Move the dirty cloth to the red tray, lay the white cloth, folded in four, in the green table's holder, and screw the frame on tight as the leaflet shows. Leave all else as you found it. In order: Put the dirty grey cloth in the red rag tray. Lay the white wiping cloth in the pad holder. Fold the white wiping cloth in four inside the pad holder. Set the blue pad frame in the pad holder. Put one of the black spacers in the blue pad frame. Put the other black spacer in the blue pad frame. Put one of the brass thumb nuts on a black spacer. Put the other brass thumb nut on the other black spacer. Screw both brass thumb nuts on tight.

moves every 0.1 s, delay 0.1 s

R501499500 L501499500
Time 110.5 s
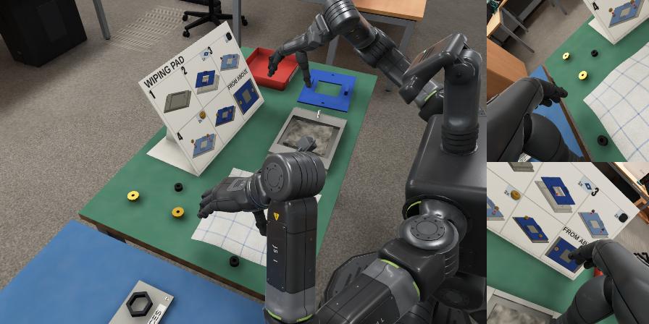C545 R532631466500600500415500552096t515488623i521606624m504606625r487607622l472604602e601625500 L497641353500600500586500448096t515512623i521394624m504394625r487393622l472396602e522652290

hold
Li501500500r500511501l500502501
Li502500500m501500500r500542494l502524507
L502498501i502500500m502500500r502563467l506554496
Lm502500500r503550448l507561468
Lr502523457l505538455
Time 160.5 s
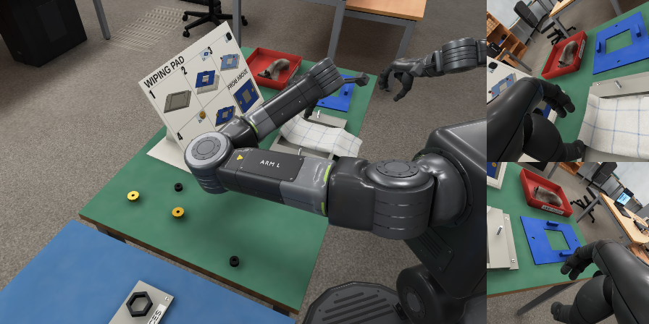C545 R610645471493598516456483588040t515519624i524574626m506574625r490540566l479539560e703590436 L543645450498599517512517402040t515481624i523426625m506425625r490460566l479461559e486621371

B499479525
B499470535
B499462544
B500455553
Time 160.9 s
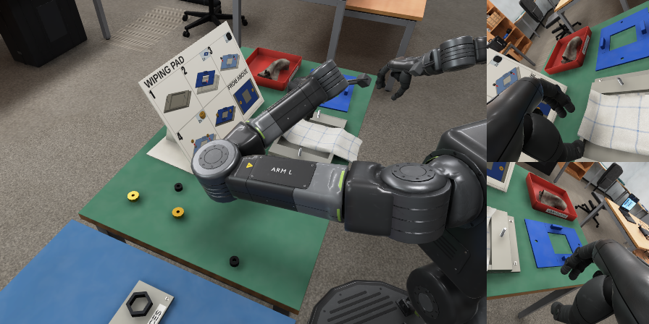C545 R608645472492598515450483585040t515519624i524574626m506574625r490540566l479539560e705590445 L543645447497599517519517403040t515481624i523426625m506425625r490460566l479461559e492621365

R501499500 B500449561
B501442569
B501438574
B501435577
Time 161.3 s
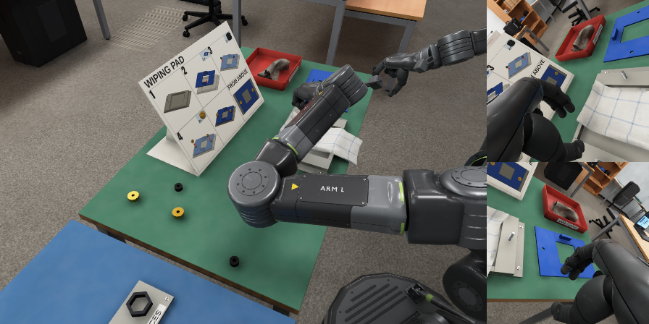C545 R606644476489598513436483574040t515519624i524574626m506574625r490540566l479539560e705590466 L546645440494599516535517408040t515481624i523426625m506425625r490460566l479461559e510621350

B501434579
B501433580
B501434579
B502436576
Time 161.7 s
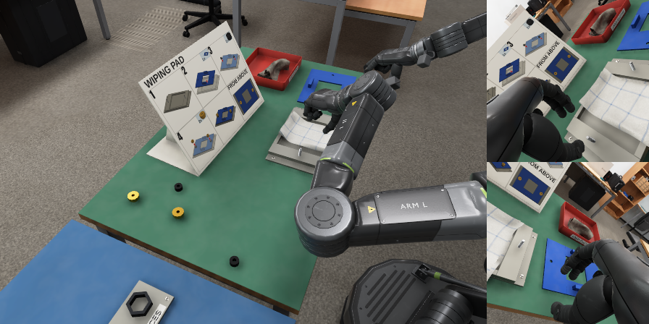C545 R601644481486598510420483557040t515519624i524574626m506574625r490540566l479539560e699590494 L551644431490598514556517419040t515481624i523426625m506425625r490460566l479461559e537621335

B501439573
B501443568
B500449561
B500456553
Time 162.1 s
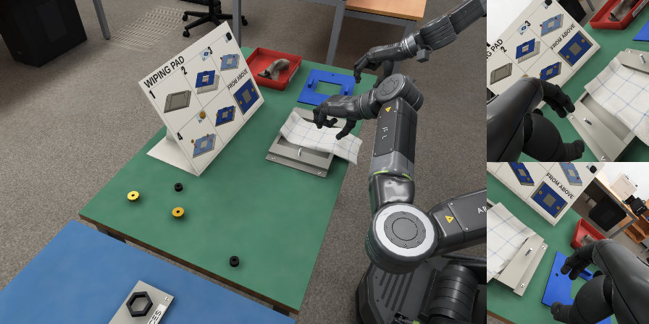C545 R595645484484598507409483538040t515519624i524574626m506574625r490540566l479539560e688590519 L558644425487599512572517433040t515481624i523426625m506425625r490460566l479461559e565621327

B499462545
B499470535
B500480524
B500489513
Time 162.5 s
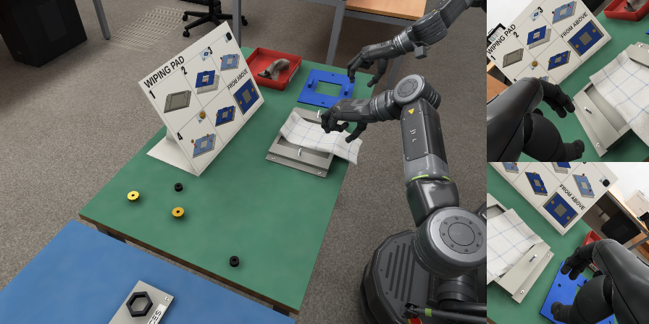C545 R592645485483598505405483525040t515519624i524574626m506574625r490540566l479539560e679590532 L562645422486599510581517444040t515481624i523426625m506425625r490460566l479461559e584621326

hold
hold
hold
hold
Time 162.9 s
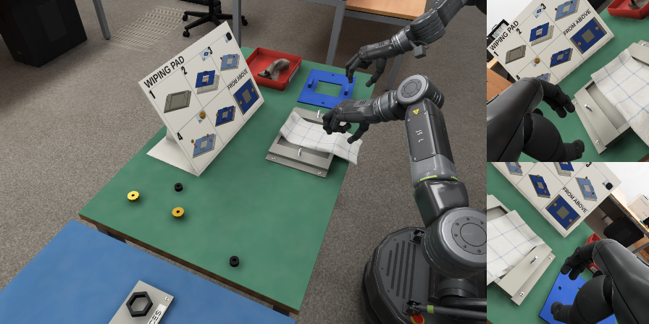C545 R591645485483598504404483523040t515519624i524574626m506574625r490540566l479539560e677590535 L563645421486599509582517446040t515481624i523426625m506425625r490460566l479461559e587621326

hold
hold
hold
L501499499
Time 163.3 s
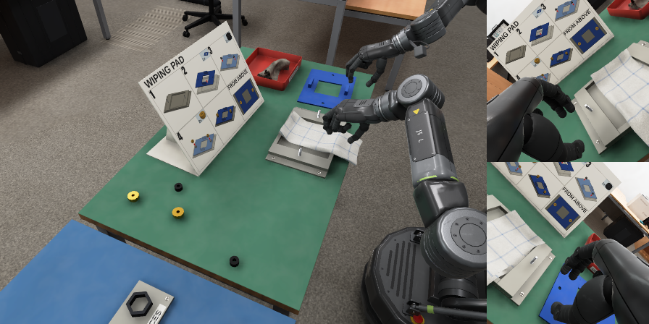C545 R591645485483598504404483523040t515519624i524574626m506574625r490540566l479539560e677590535 L563645421486599509582517446040t515481624i523426625m506425625r490460566l479461559e586621326

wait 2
R504506491500499504500t500495500i500505500m500505500 L508507501503501503500t500505500i500495500m500495500
R507515480500498509500 L517515503507502506500
R510524470500497514500 L526524505511504510500
R511528464499496517500 L532530507514505512500
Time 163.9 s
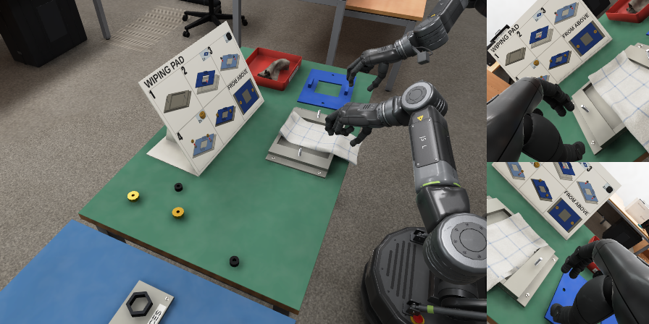C545 R592648481477597504405477522047t515516624i524578626m506578625r490540566l479539560e676593535 L566648422482597514581523445047t515484624i523422625m506422625r490460566l479461559e588624324

R512530460499496519500 L535533507516505513500
R512531459499496519500e480548488 L535534507516505513500
R512532459499495519500e481551484 L535535508516505513500
R512532461499495519500e484553480 L534534508516505513500
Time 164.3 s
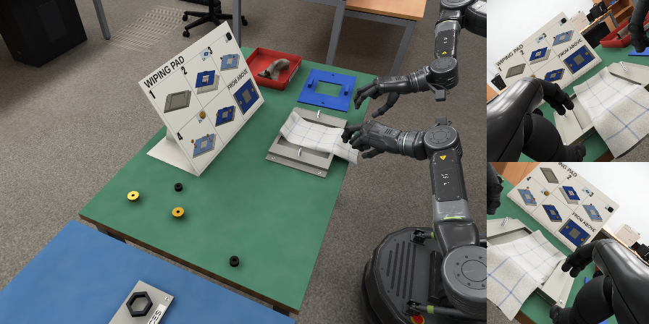C545 R596660465453588501413453517050t515514624i524579626m506579625r490540566l479539560e670612532 L579661426466587536570549448050t515485624i523421625m506420625r490460566l479461559e598639317

R511531464499496519500e488552477 L528534507514505513500
R508530469500496519500e492547476 L519533506511504512500
R502532482501497514500e496535480 L507531506507502509500
R495533493502499509500e498525485 L496529506504501506500
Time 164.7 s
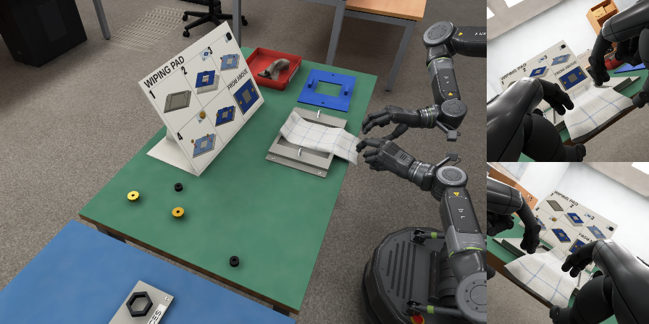C545 R599673450430572497428431513050t515514624i524579626m506579625r490540566l479539560e664633523 L590675429455570555556570456050t515485624i523421625m506420625r490460566l479461559e612654314

R488524503502500505500e498512492 L487519507
R484513507e497502497 L484508508501500501500
R482505509e497496500 L483501508
R482500508e496494501 L484499507
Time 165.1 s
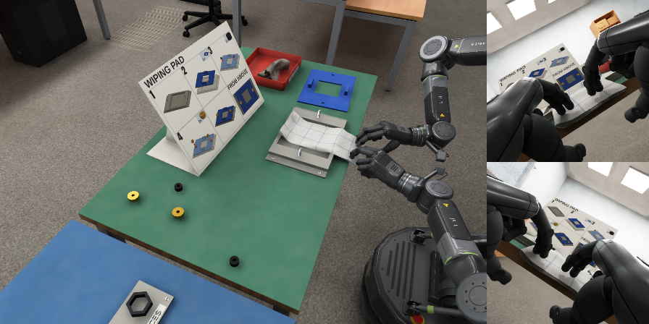C545 R594684449424565498435425510050t515514624i524579626m506579625r490540566l479539560e663639518 L586684432452566558551575458050t515485624i523421625m506420625r490460566l479461559e614658317

R484499507e496494501 L485499506
R487499506e497495501 L487499505
R492498504 L492499504
hold
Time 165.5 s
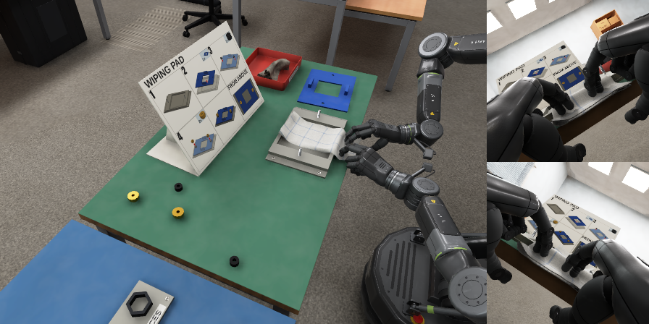C545 R587684452425566498435425510050t515514624i524579626m506579625r490540566l479539560e661637519 L580684435452565558551575458050t515485624i523421625m506420625r490460566l479461559e612657319

hold
hold
R501501500t500507500i500494500m500494500 L501500499t500493500i500505500m500506500
R502502500t500512500i500489500m500489500 L502501499t500488500i500511500m500511500
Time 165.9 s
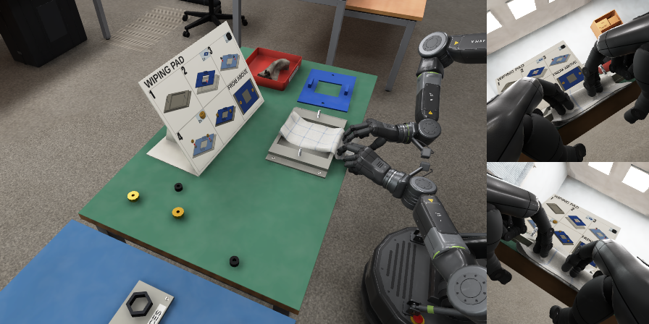C545 R586684453425566498435425510050t515515624i524579626m506579625r490540566l479539560e661637519 L579684436452565558551575458050t515485624i523421625m506420625r490460566l479461559e611657320

R503500500t500505500i500498500m500498500r500500499 L502500499t500498500i500502500m500502500
R503498500t500509498i500497499m500495498r500500498l500500498 L503498499t501494499i500502500m500503499r500500499
R504498500500500500500t500502500i500494500m500499499r500499500l501500500 L503498498t500499500i500502500m500503499r501500500
R504497499t500502500i500495500r500500501l500500501 L503497498t500497500i500504500m500505500r501500500
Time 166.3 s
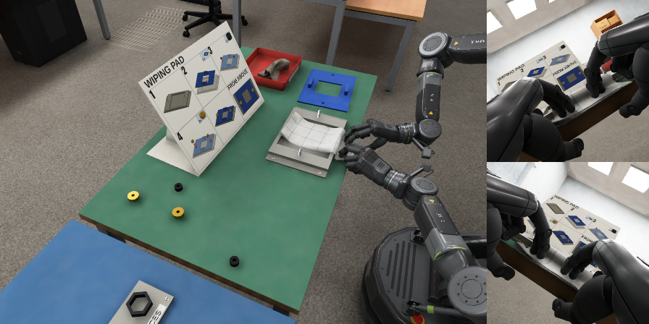C545 R587684453425566498435425510033t515525624i524573625m507574625r490540565l479539559e662637519 L580684435452565558551575458036t515477624i523427625m506426625r490460566l479461559e612657319

R504497499t500496501i500496500l500500501 L503497498t500498500i500504500m500504500r500500501
R503498499t500504499m500496499r500500499 L503497498t500498500i500504500m500505500r499500500
R503498500t500501500m500498500r499500500 L503497498t500496499i500502499m500502499
R503497499m500496500r499500500 L503497498t500499500i500501500m500502500
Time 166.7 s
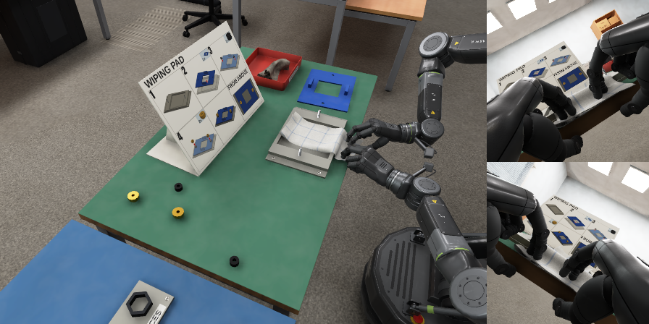C545 R588683452424565498435425510030t515526624i524569626m507572625r490540566l479539560e662637519 L580683434452565558551575458028t515475624i523432625m506431625r490460566l479461559e612657318

Rm500496501r500500501 Lt500498500i500501500m500502500
Rt500502500i500498500m500499500r501500500 Lt500493499i500504500m500504499r500500498l500499498
R501499500t500509498i499495499m500497499r500500498l501500498 Lt500499500i501500500m500501500r501500500l500499500
Rt500501500i500499500m500498500r500500499l501500500 Lt500502500i500499500l500500501
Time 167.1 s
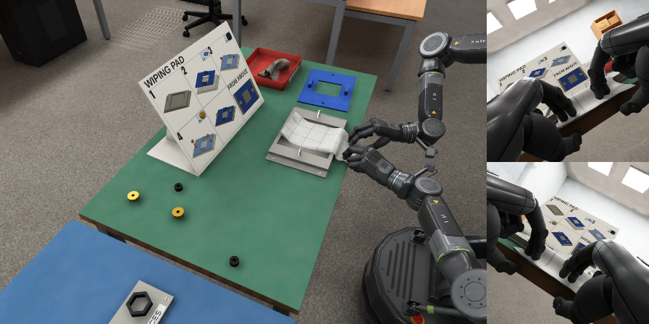C545 R589683452424565498435425510026t515527624i524567625m507569625r490540566l478539560e662637519 L581683434452565558551575458021t515470623i523435625m506433625r490460565l479461558e612657318

Rt500498500i500501500r500500501 Lt500504501r500500501
Rt500495501r500500501l500500501 Lt500503501
R501500501
hold
hold
